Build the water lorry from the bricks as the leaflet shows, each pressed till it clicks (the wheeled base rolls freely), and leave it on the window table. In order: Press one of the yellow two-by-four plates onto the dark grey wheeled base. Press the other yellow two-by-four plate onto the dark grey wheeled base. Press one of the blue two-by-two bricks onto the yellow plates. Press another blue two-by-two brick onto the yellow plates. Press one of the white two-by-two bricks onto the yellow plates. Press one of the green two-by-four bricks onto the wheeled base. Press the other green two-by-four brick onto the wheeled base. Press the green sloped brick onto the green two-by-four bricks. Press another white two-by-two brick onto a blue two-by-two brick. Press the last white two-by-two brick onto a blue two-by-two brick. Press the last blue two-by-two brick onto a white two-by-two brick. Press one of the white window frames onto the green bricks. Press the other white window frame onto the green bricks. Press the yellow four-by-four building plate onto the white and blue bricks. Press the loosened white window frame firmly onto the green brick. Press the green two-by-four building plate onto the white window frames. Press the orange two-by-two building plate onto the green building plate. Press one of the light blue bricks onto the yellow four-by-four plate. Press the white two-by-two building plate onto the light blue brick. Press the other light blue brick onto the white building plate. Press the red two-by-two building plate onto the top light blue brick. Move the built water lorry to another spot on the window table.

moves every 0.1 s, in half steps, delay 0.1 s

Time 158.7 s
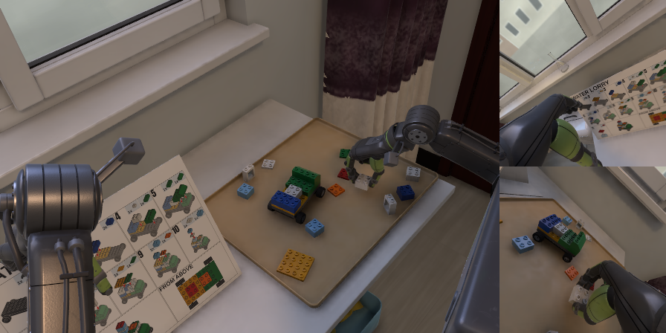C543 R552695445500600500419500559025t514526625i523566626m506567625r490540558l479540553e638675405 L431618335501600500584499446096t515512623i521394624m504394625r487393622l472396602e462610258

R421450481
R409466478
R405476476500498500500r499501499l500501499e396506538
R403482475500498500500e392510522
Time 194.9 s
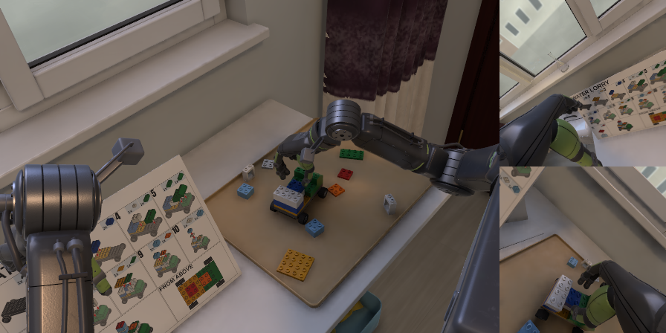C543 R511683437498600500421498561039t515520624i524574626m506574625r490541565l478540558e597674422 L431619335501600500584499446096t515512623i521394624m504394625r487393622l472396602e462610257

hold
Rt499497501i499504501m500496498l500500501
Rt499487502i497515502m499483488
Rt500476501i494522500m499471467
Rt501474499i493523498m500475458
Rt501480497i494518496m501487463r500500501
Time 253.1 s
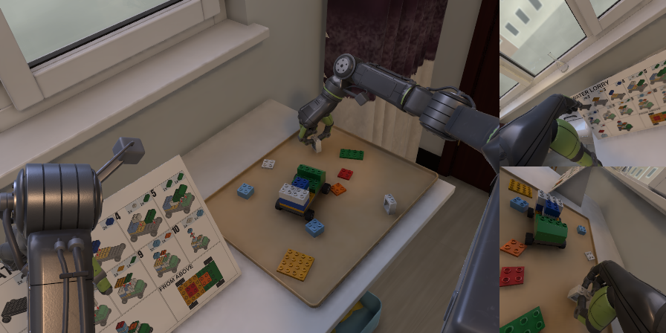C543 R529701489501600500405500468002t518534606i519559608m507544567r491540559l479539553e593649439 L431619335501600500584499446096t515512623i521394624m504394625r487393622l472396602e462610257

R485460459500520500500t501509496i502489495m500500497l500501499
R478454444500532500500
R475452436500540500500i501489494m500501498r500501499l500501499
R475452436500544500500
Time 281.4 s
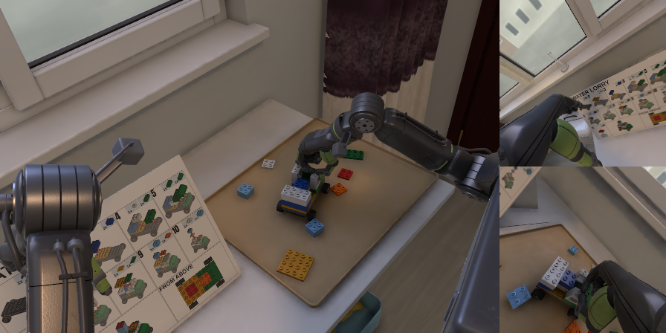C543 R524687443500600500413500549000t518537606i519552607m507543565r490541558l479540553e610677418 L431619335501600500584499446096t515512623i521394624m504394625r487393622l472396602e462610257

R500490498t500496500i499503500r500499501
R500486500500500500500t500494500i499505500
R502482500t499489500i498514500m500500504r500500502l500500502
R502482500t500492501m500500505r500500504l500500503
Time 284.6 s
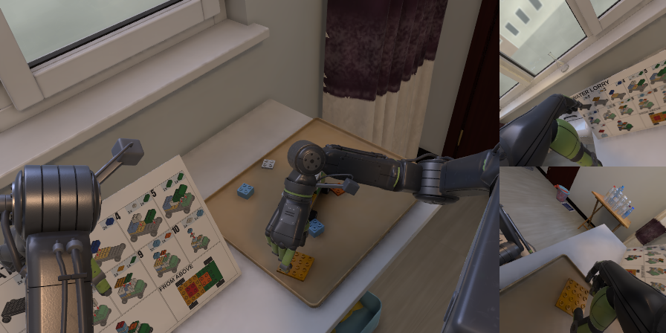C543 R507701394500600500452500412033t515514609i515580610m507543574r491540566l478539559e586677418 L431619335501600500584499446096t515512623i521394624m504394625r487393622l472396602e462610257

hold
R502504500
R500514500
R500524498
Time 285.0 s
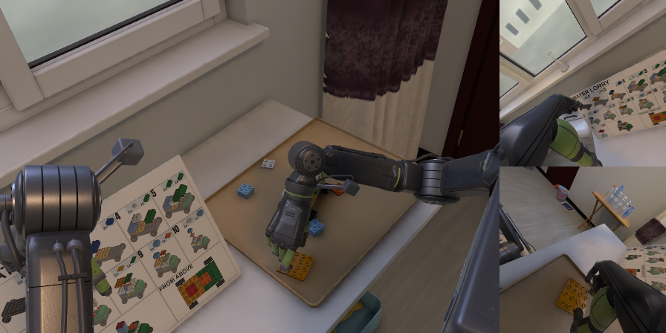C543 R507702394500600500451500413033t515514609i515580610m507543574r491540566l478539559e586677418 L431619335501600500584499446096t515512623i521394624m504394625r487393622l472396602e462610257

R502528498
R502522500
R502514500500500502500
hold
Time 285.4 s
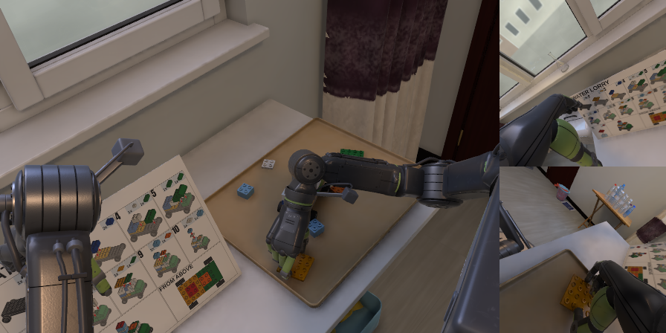C543 R507707394500600500451500413033t515514609i516579610m507543574r491540566l478539559e587678416 L431619335501600500584499446096t515512623i521394624m504394625r487393622l472396602e462610257

R502504500500500500500
hold
Ri499501500
Rt501505498i500496498
hold
Rt501505498i501496498
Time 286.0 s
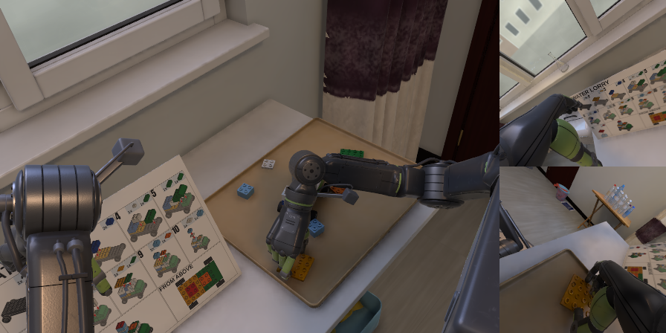C543 R507708394500600500451500413032t515514608i515579609m507543574r491540566l478539559e588678416 L431619335501600500584499446096t515512623i521394624m504394625r487393622l472396602e462610257

R504500500t500501500i500499500
Rt500504500i500496500m500500498r499500498l501500499
Rt500508500i501492499m500500497r500500497l501500497
Ri501491498m500500497
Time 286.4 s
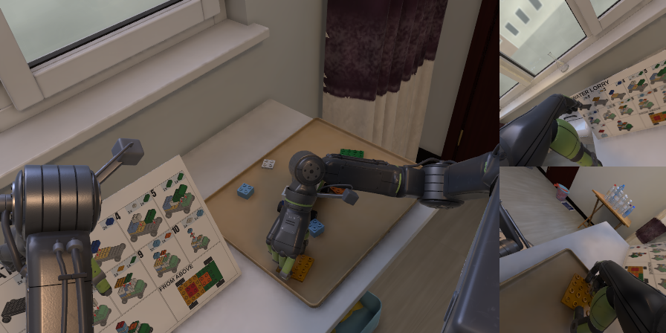C543 R507708394500600500451500413030t515516608i516578608m507543573r490540565l479539559e588678416 L431619335501600500584499446096t515512623i521394624m504394625r487393622l472396602e462610257

Rt501509499m500500497r500500497
R502500500m500500497r500500497l501501498
R502494500m500500497l501501498
R502486500m500500497r500500497l500501498
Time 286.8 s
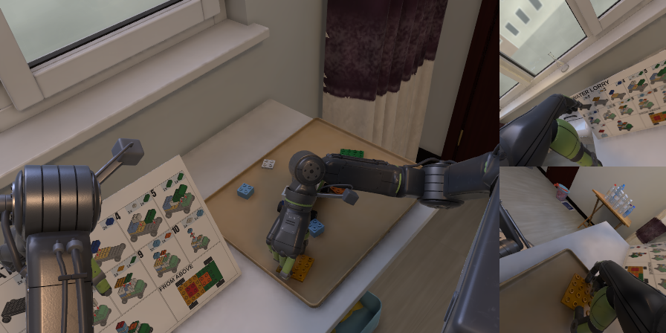C543 R507708394500600500451500413029t515516608i516578609m507543569r490540561l479540555e588678416 L431619335501600500584499446096t515512623i521394624m504394625r487393622l472396602e462610257

R502470500
R502454504m500500497r500501497l500500498
R504432520e484482516
R506418538m500500497l500501498
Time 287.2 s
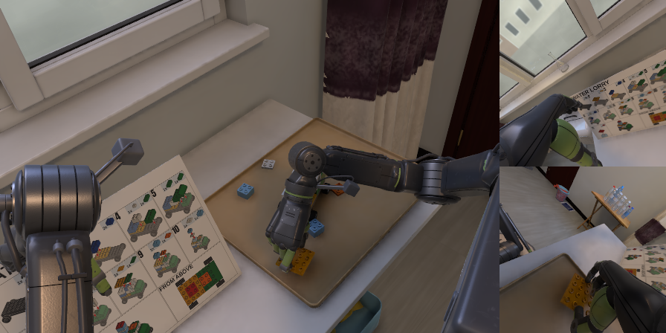C543 R507700394500600500452500413029t516516608i516578609m507543566r491541558l479540553e587677418 L431619335501600500584499446096t515512623i521394624m504394625r487393622l472396602e462610257

R509426565500498500500m500501498r499501498
R514444591500496500500
R516462605498496500500
R516474607500496500500m500501499r500502499l500501499e507448544
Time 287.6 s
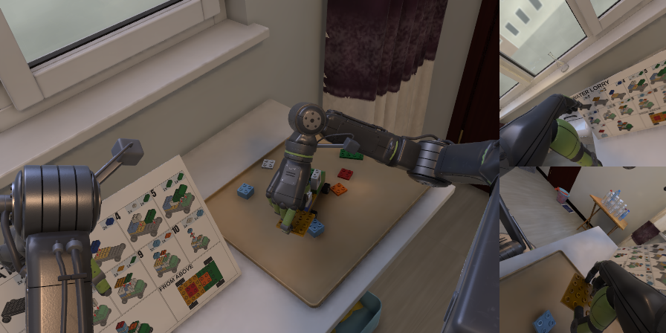C543 R509686411499600500453500412030t516516608i516578609m507544563r490542556l478541552e585669425 L431619335501600500584499446096t515512623i521394624m504394625r487393622l472396602e462610257

R513486599500496500500e506452540
R511498583
R507508549
R504514520502500500500
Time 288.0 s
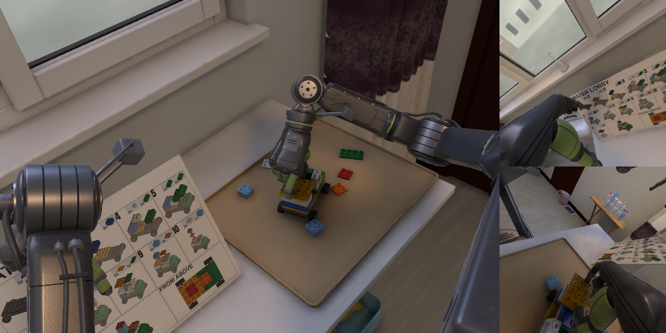C543 R512684431500600499455499411030t516516608i516578609m507545563r490543556l478542551e586661432 L431619335501600500584499446096t515512623i521394624m504394625r487393622l472396602e462610257

hold
R502502498
hold
hold
R507500505502496500500t501513497i502487496
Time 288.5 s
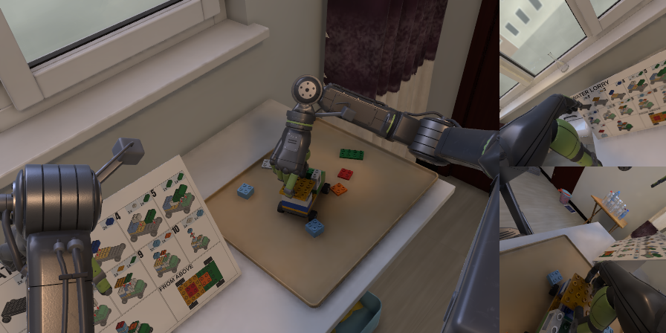C543 R512686432500600500455500411030t516516608i516578609m507545563r490543556l478542551e586660432 L431619335501600500584499446096t515512623i521394624m504394625r487393622l472396602e462610257

R511502509502492498500t501514496i502486495
R509500507
hold
hold
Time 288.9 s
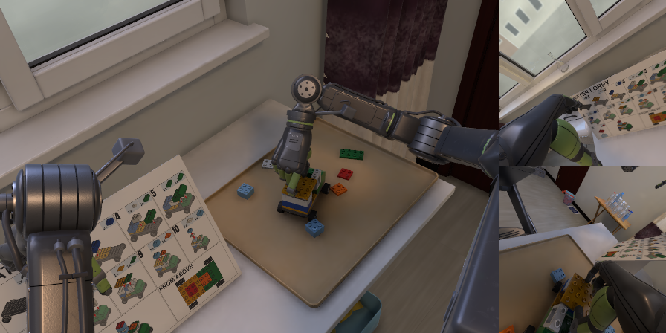C543 R513687433501600500458501409030t516517608i516578609m507545563r490543556l478542551e586660433 L431619335501600500584499446096t515512623i521394624m504394625r487393622l472396602e462610257

hold
R500498500500500502500
hold
R502500502500498502500
R502502500
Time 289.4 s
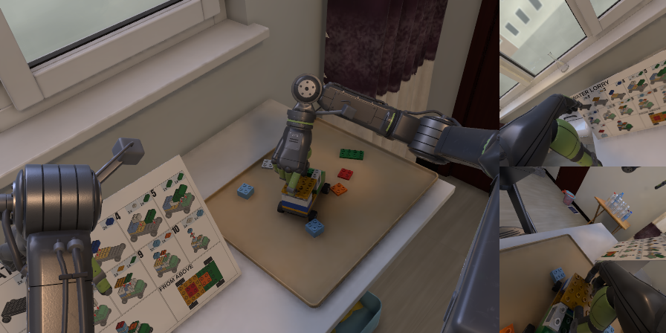C543 R513686434500600501458500409030t516517608i516578609m507545563r490543556l478542551e586660433 L431619335501600500584499446096t515512623i521394624m504394625r487393622l472396602e462610257

R500502498
R500502498
hold
R504500500500498500500
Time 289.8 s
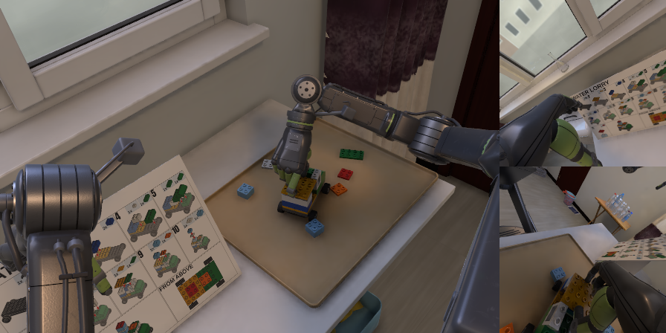C543 R513687434499600501459500409030t516517608i516578609m507545563r490543556l478542551e586660433 L431619335501600500584499446096t515512623i521394624m504394625r487393622l472396602e462610257

R502500500500500500500
R500502500500504500500
R500504500
R502506500500500500500
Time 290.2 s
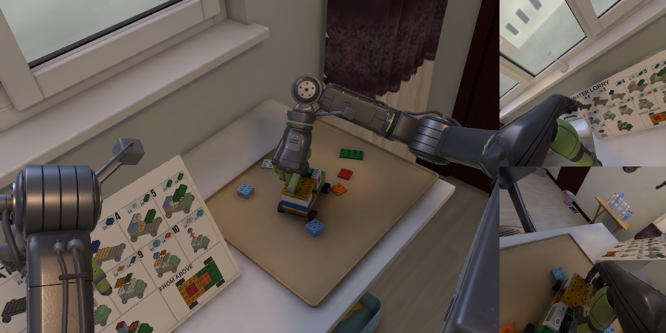C543 R513687434499600501458500409030t516517608i516578609m507545563r490543556l478542551e586660433 L431619335501600500584499446096t515512623i521394624m504394625r487393622l472396602e462610257

R502508500
R502510498
hold
hold
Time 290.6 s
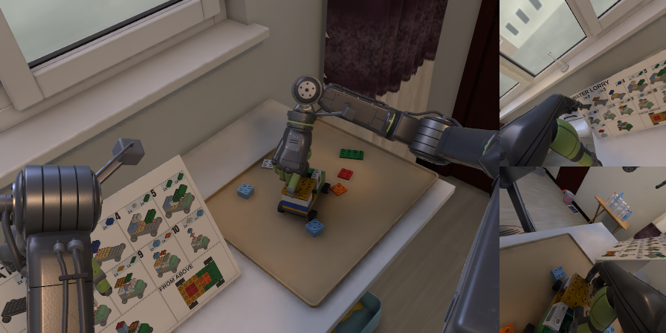C543 R513687434499600501458500409030t516517608i516578608m507545563r490543556l478542551e586660433 L431619335501600500584500446096t515512623i521394624m504394625r487393622l472396602e462610258

hold
R502502500
R502496500500500500500
Rt501516495i503485494
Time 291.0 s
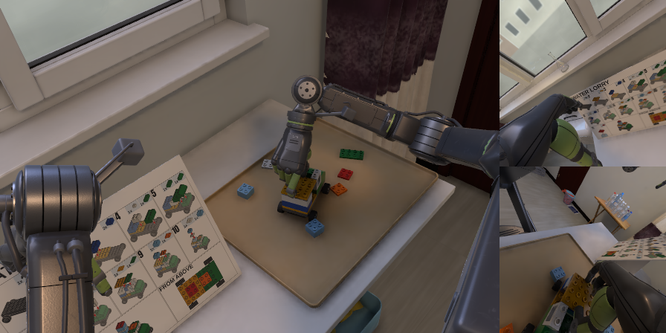C543 R513687434499600501458501409030t516517608i516578608m507545563r490543556l478542551e586660433 L431619335501600500584499446096t515512623i521394624m504394625r487393622l472396602e462610258

R502496500
hold
hold
R502500498
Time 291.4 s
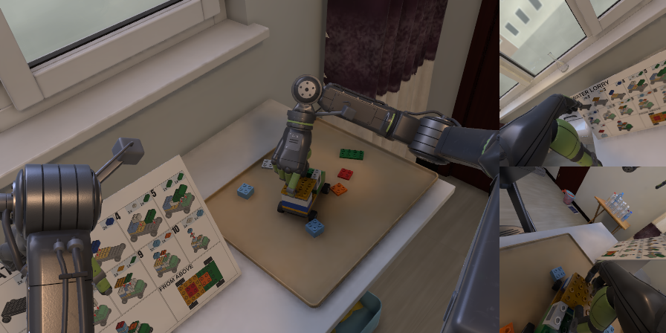C543 R513687434499600501458500409030t516518608i516579608m507545563r490543556l478542551e586660433 L431619335501600500584499446096t515512623i521394624m504394625r487393622l472396602e462610257

R502502498
R502502498500498500500
R500500500
R502500500500502500500
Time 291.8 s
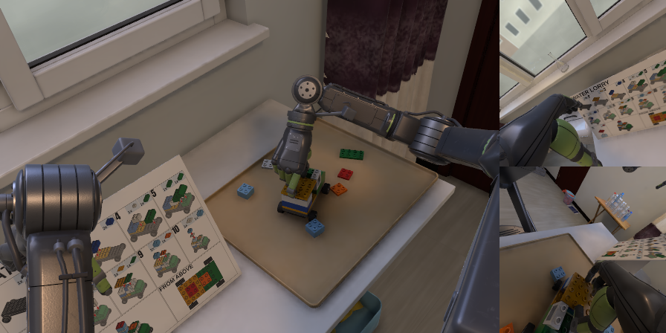C543 R513687434499600501459501409029t516518608i516579608m507545563r490543556l478542551e586660433 L431618335501600500584500446096t515512623i521394624m504394625r487393622l472396602e462610257

R504500498500504500500t499514495
R504502498
R502504500498498500500
R500506500
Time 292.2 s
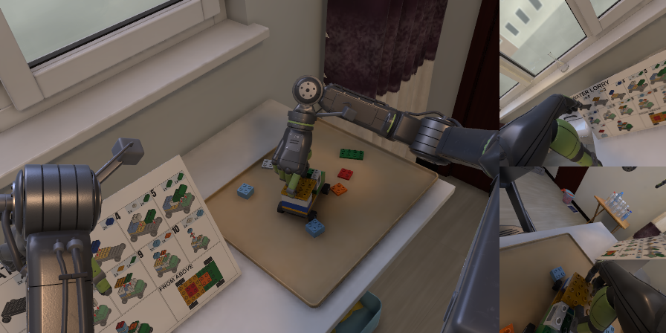C543 R513687434499600501457501410029t516518608i516579608m507545563r490543556l478542551e587660433 L431619335501600500584499446096t515512623i521394624m504394625r487393622l472396602e462610257

R500508500
R502508500
R502508500
hold
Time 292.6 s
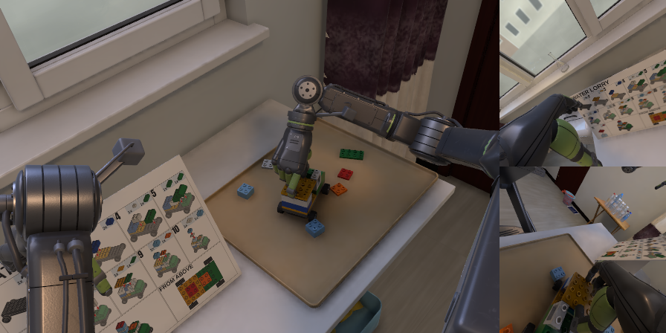C543 R513688434499600500458500409029t516518607i516580608m507545563r490543556l478542551e586660432 L431618335501600500584500446096t515512623i521394624m504394625r487393622l472396602e462610258

hold
R502502500
R502496500500500500500
hold
R502496500
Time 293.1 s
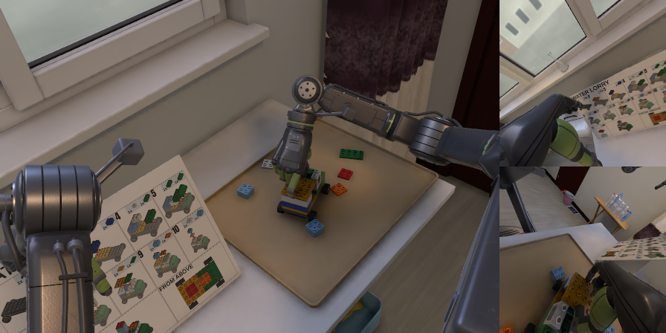C543 R513687434499600500458500409029t516518607i516580608m507545563r490543556l478542551e586660432 L431619335501600500584499446096t515512623i521394624m504394625r487393622l472396602e462610258

hold
hold
hold
hold
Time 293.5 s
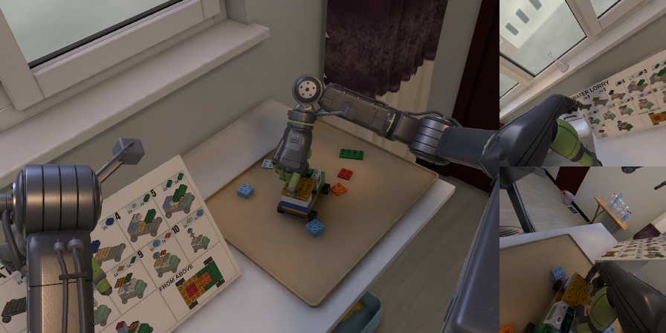C543 R513687434499600500458500409029t515518608i516580608m507545563r490543556l478542551e587660433 L431619335501600500584499446096t515512623i521394624m504394625r487393622l472396602e462610257

R502498500502502500500
hold
R502498498500502500500
hold
R500500500
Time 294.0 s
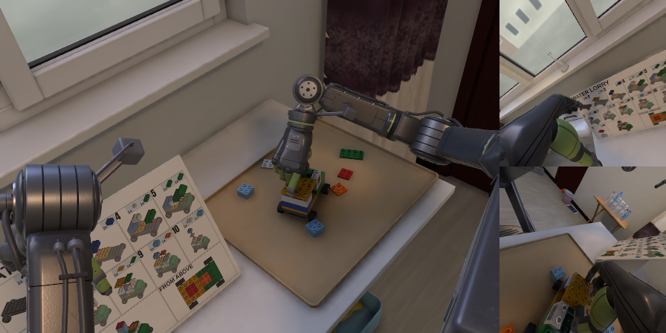C543 R513687434499600501457500410029t515518608i516580608m507545563r490543556l478542551e587660433 L431619335501600500584499446096t515512623i521394624m504394625r487393622l472396602e462610257

R500502500
R502500498500498500500
R502500498
R502500498500502500500
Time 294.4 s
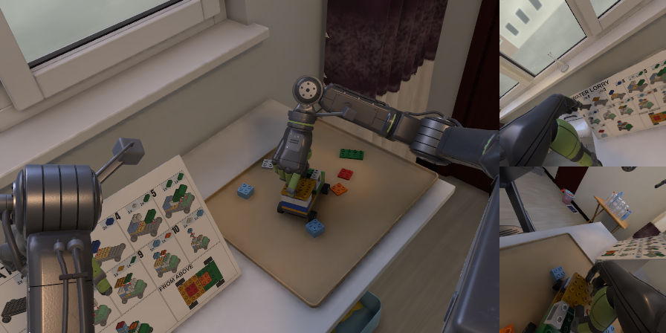C543 R513688434499600501458500409029t515518607i516580608m507545563r490543556l478542551e587660432 L431619335501600500584499446096t515512623i521394624m504394625r487393622l472396602e462610257

R502500500500504500500
R502502500
R502504500500498500500
hold
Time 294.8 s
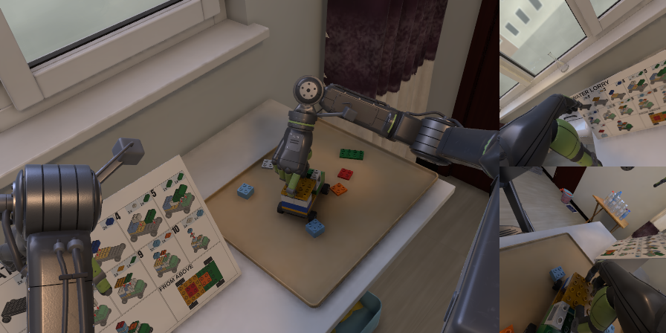C543 R513688434499600501456500410029t515518607i516580608m507545563r490543556l478542551e587660432 L431619335501600500584499446096t515512623i521394624m504394625r487393622l472396602e462610257

R500506500
hold
R502506500
Rt501513495i502483495
hold
